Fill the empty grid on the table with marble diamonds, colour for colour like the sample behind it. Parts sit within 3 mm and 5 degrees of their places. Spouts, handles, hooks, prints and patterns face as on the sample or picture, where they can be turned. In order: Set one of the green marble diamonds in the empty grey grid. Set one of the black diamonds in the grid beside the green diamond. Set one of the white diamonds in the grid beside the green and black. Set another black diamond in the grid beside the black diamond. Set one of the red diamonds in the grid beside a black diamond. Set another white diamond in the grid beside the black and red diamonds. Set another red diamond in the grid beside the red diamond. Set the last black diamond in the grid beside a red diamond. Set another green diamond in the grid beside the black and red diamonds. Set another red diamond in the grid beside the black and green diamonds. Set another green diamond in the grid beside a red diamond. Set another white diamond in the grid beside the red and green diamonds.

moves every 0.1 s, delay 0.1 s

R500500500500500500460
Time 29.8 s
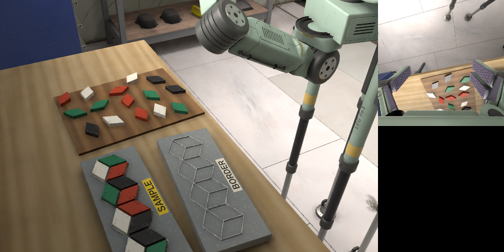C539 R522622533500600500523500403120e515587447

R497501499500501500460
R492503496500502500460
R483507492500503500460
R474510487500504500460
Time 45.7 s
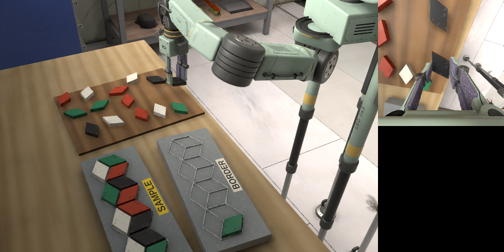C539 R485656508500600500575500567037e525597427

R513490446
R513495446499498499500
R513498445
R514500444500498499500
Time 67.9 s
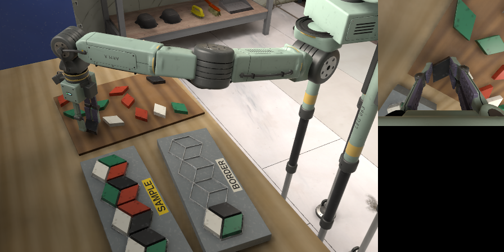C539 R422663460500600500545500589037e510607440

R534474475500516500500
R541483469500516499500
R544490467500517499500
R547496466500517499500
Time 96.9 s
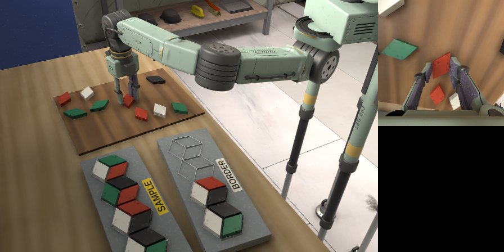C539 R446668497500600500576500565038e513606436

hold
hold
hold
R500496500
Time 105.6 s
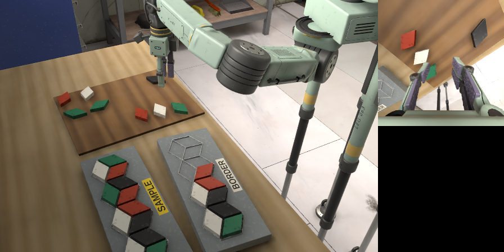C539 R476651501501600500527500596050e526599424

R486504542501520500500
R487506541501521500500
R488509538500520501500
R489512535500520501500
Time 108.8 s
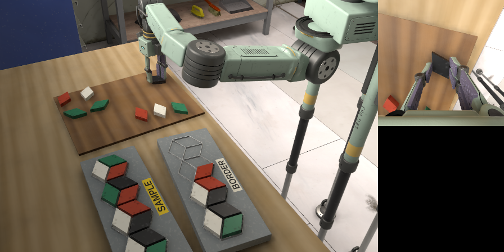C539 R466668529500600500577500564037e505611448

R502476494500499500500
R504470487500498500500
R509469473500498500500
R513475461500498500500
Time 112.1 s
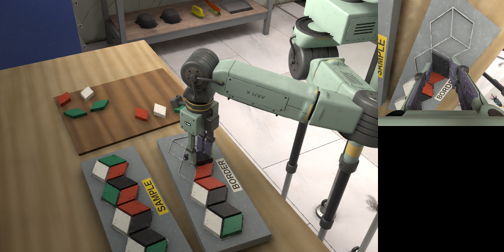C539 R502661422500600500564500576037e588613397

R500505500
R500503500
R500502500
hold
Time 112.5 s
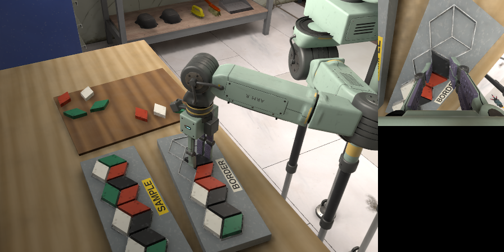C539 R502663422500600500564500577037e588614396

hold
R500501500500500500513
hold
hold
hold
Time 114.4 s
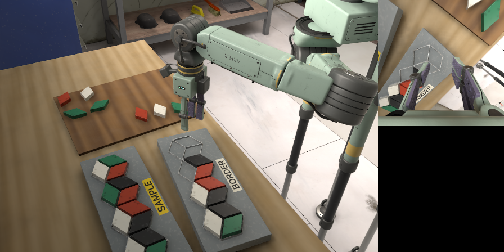C539 R496651449500600499548501588050e574602400

R488502555501491500500
R489504555501491500500e455496516
R489508553501491500500e453507515
R490512548500492500500e457507516
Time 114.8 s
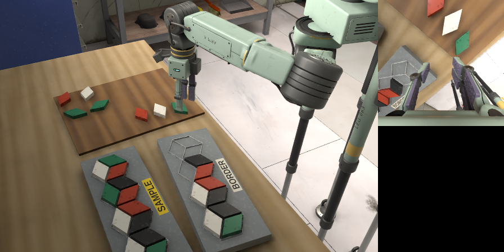C539 R492652472500600500535500594050e557596406

R492517537500492500500
R494520528500493501500
R496519516501494501500
R499514507
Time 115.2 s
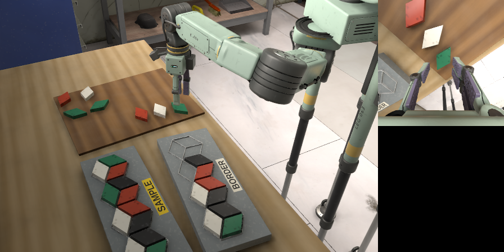C539 R488659486500600499525501597050e542598413

R500508501501498500500
R500502500
hold
hold
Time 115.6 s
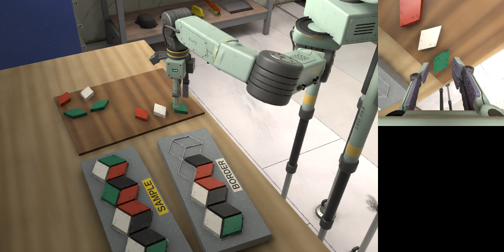C539 R488662487500600500523500597050e540599413

R500504500
R500509500
R500512500
R500512499
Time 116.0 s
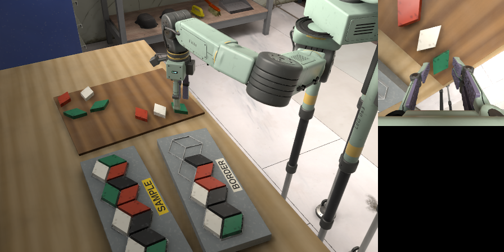C539 R488664487500600500523500597050e540600413

R500509500
R500506500
hold
hold
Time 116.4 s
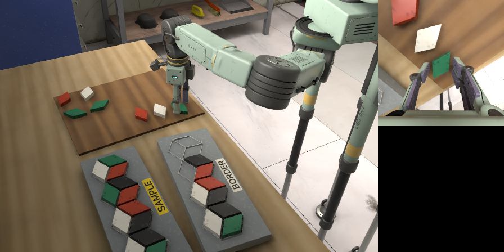C539 R488668487500600500523500597050e540601413

R500500500500500500460
R500500500500500500460
R500500500500500500460
R500500500500500500460
R500500500500500500461
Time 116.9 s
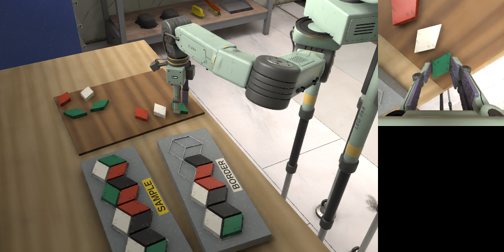C539 R488668487500600500523500597039e540602413

hold
hold
hold
hold
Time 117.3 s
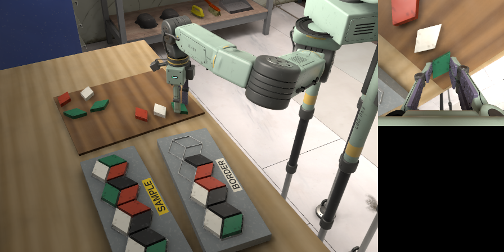C539 R488668487500600500523500597037e540602413

hold
R500494500
R500488499
R500478494500502500500
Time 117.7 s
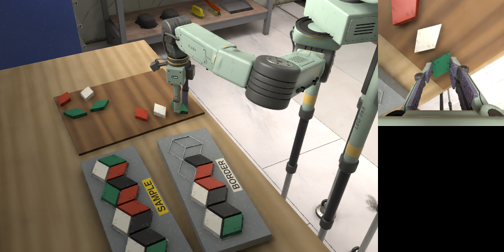C539 R488667487500600500523500597037e540601413

R501471488501503500500
R502470474501505500500
R503475461502507499500
R504483452502508499500
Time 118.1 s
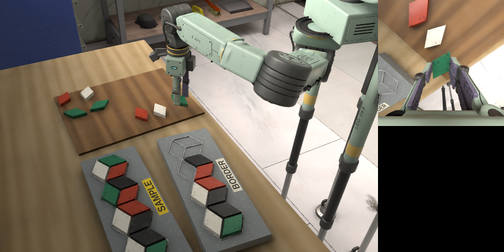C539 R489657482500600501527499596037e546598410

R504489448502508499500
R505495447502509498500
R505498446502509498500
R505500445502509499500
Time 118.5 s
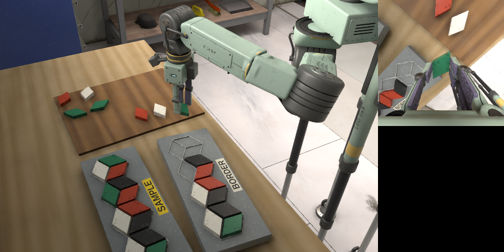C539 R490651461502600505538495592037e560603403

R504500447502509499500e527507492
R504501447502509499500e526497496
R504502447501509498500
R505504448501509499500e518499498
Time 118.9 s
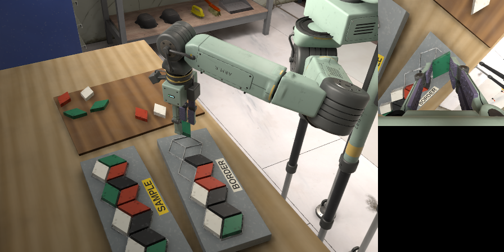C539 R492651439504600509550491586037e572607399

R504506452501509499500e515494500
R504509459501508499500
R502511468501507499500
R501512480501505499500
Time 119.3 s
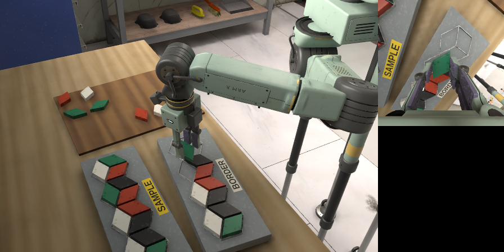C539 R494654419507599510560488579037e578606398

R501511490500504499500
R500506497
hold
hold
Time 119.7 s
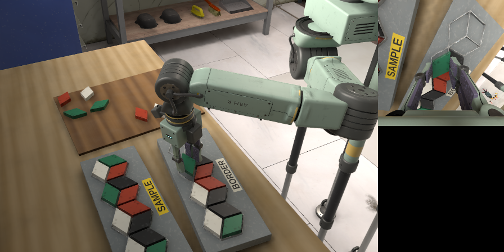C539 R495658413509599510564486576037e579609398

hold
R500503501
R500506501
R500508500
R500508500
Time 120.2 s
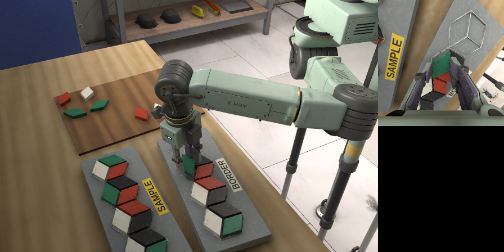C539 R495659413509599510564486576037e578610398

R500507500
R500505500
R500503499
R500502500
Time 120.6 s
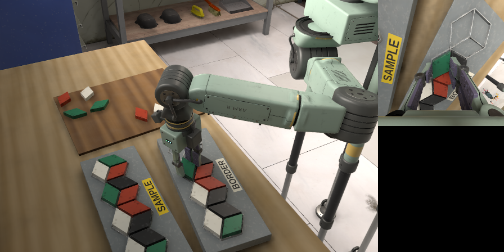C539 R495662413509599510564486576037e579611397

hold
hold
hold
R500500500501500500513
hold
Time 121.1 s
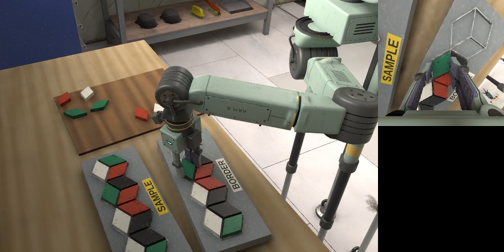C539 R495662413509599510564486576037e579611397

hold
hold
hold
hold
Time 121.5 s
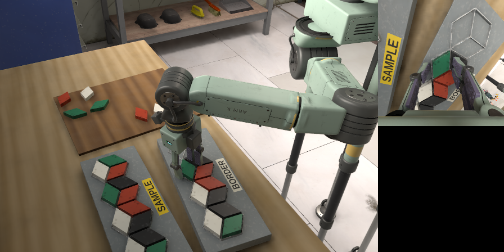C539 R495662413509599511564486576050e579612397

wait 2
R500494500499499500500
R499488502
R494481510499498501500
R489478519499497501500
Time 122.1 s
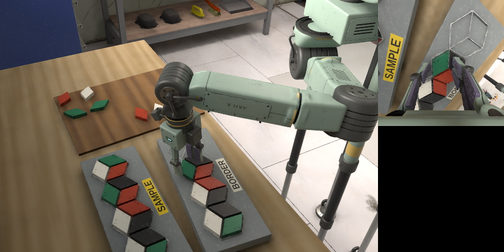C539 R494659414509599510563487576050e579610397

R482480531498496501500
R477486540498496501500
R474492546498496502500
R473496547498496502500
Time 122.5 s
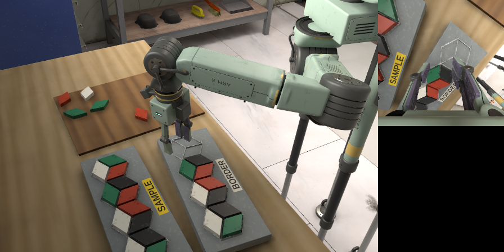C539 R486652427507599508559490580050e571605400

R473498548498496502500
R472500549499496501500
R473501547499496501500
R473501547498496502500
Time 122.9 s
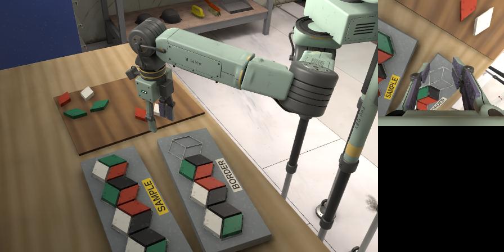C539 R475651447504600506554493584050e556601405

R473501548498496502500
R474503547498496502500
R475508545499496502500
R476512542498496502500
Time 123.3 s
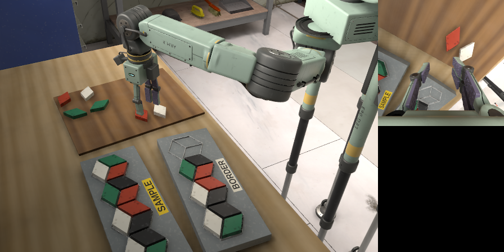C539 R464652467502600503550497587050e540598414

R481517532498496501500
R486520524499497501500
R492519513500498501500
R497513505500498501500
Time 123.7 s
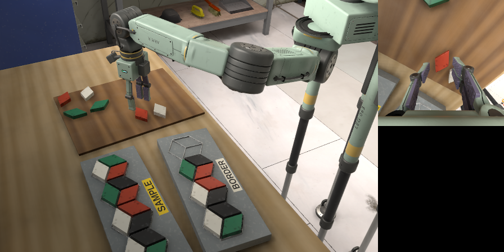C539 R457660479501600500545499589050e528599423

R500507501
R500502500500500501500
hold
hold
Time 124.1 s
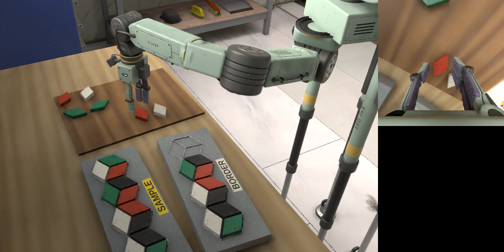C539 R456662480500600500544500590050e527600423

R500505500
R500509500
R500513500
R500512500
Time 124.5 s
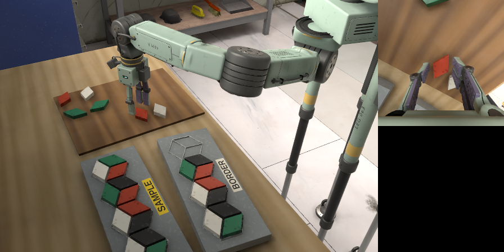C539 R456664480500600500544500590050e526601423

R500510500
R500506499
hold
hold
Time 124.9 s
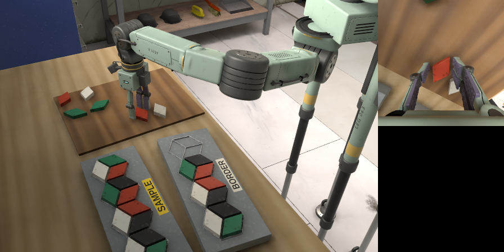C539 R456668480500600500544500590050e526603422

R500500500500500500460
R500500500500500500460
R500500500500500500460
R500500500500500500460
R500500500500500500462
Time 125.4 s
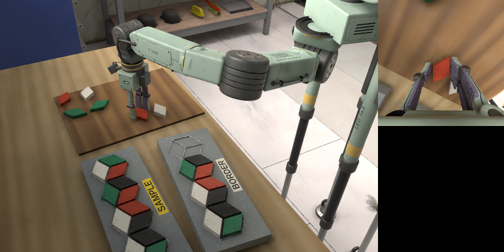C539 R456668480500600500544500590038e526603422

hold
hold
hold
hold
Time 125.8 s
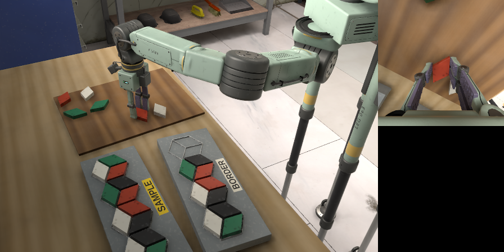C539 R456668480500600500544500590037e526603422

hold
R500496500
R500491500500501500500
R501483499500503500500
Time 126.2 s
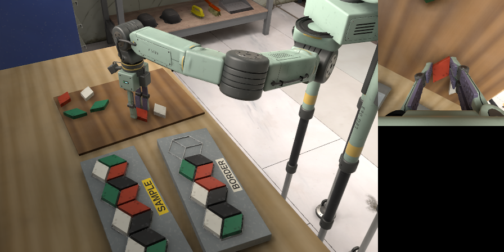C539 R456668480500600500544500590037e526603422

R503478497500506500500
R508475491500511500500
R514475485500515500500
R519479480500518500500
